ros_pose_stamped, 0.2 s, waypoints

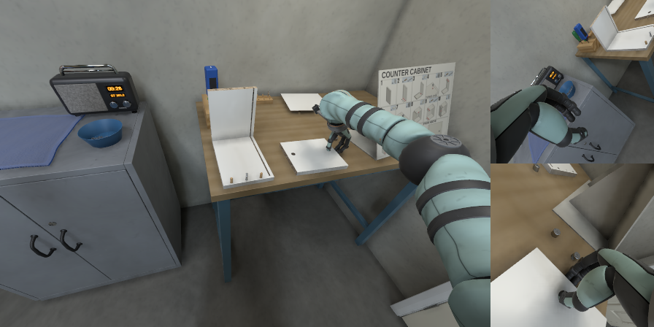R 635 -488 14, 0 14 -99, -2 -99 -14, 19, tips 12 23 104, 18 55 105, 3 56 105. L 405 331 302, 0 0 -100, -97 25 0, 18, tips 13 -24 104, 20 -55 105, 5 -55 105. Base. Head -14 32. Camera 177 -21 442, 71 -21 -68, -24 -97 5
right_pose: {position: {x: 0.6346, y: -0.4876, z: 0.0141}, orientation: {x: -0.997, y: 0.009, z: 0.002, w: 0.070}}
right_gripper: {position: 0.0195}
right_thumb: {thumb_x: 0.0123, thumb_y: 0.0232, thumb_z: 0.1043}
right_index: {index_x: 0.0178, index_y: 0.0551, index_z: 0.1049}
right_middle: {middle_x: 0.0035, middle_y: 0.0555, middle_z: 0.1050}
left_pose: {position: {x: 0.4046, y: 0.3307, z: 0.3019}, orientation: {x: -0.611, y: 0.791, z: -0.001, w: 0.001}}
left_gripper: {position: 0.0184}
left_thumb: {thumb_x: 0.0126, thumb_y: -0.0241, thumb_z: 0.1043}
left_index: {index_x: 0.0201, index_y: -0.0550, index_z: 0.1049}
left_middle: {middle_x: 0.0054, middle_y: -0.0551, middle_z: 0.1050}
base: {forward: 0.0000, left: 0.0000, turn_left: 0.000}
head: {pan: -0.245, tilt: 0.563}

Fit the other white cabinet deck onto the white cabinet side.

right_pose: {position: {x: 0.6345, y: -0.4879, z: 0.0141}, orientation: {x: -0.997, y: 0.009, z: 0.002, w: 0.070}}
right_gripper: {position: 0.0149}
right_thumb: {thumb_x: 0.0123, thumb_y: 0.0281, thumb_z: 0.1043}
right_index: {index_x: 0.0178, index_y: 0.0512, index_z: 0.1049}
right_middle: {middle_x: 0.0034, middle_y: 0.0515, middle_z: 0.1050}
left_pose: {position: {x: 0.4045, y: 0.3307, z: 0.3020}, orientation: {x: -0.611, y: 0.791, z: -0.001, w: 0.001}}
left_thumb: {thumb_x: 0.0128, thumb_y: -0.0236, thumb_z: 0.1044}
left_middle: {middle_x: 0.0055, middle_y: -0.0547, middle_z: 0.1051}
